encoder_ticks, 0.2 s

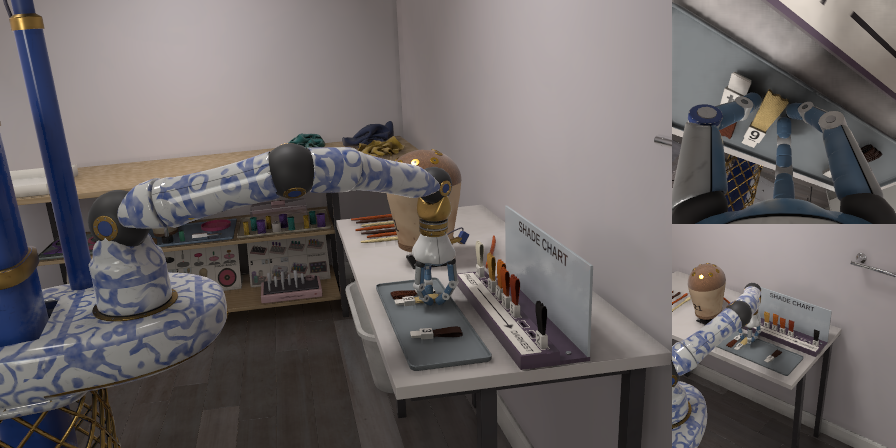R joints 24 74 54 57 128 -71 -62, 668 -1 21, -2 4 -100, -12 -99 -4, 25, tips 0 -38 147, 10 6 147, -10 6 147. Torso joints 464. Camera 229 -1185 578, 19 94 -29, 97 -22 -8
2316,2889,2663,2700,3500,1235,1346,25,0,-38,147,10,6,147,-10,6,147,464

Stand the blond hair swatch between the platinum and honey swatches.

2316,2889,2663,2700,3500,1235,1346,23,0,-34,147,10,6,147,-11,6,146,464
